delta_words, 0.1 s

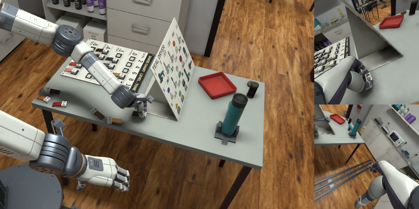R -81 740 398, 0 100 0, 96 0 27, 96, tips 15 -12 123, 21 106 124, 4 106 125, -13 107 122, -28 104 102. L 32 997 891, 26 96 -6, -22 0 -97, 11, tips 15 -29 124, 16 -65 125, 7 -44 70, -9 -40 62, -21 -39 56. Base. Camera 1827, 7 72 69, 100 -9 0

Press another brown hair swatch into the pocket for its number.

R right 0 L left 9 up 21 away 16 close 11t501486496i502513496m500500497r500500497l501500499 B500500500
